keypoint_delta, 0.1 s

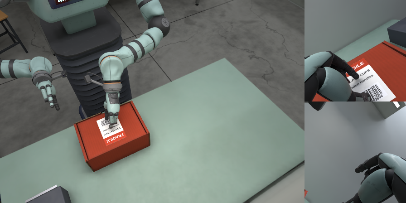R -345 604 412, 38 50 -77, 23 -86 -45, 52, tips 13 -4 105, 13 83 106, 5 37 62. L -171 675 389, -29 92 -26, -44 11 89, 19, tips 12 -18 105, 13 -61 105, 5 -37 62. Base. Camera 800, -2 82 58, 100 2 0

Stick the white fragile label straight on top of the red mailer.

R502501499500495498497503502t500501500i500500500m500500500 L501505500502500497498502505t500499500i500500500m500500500 B500500500
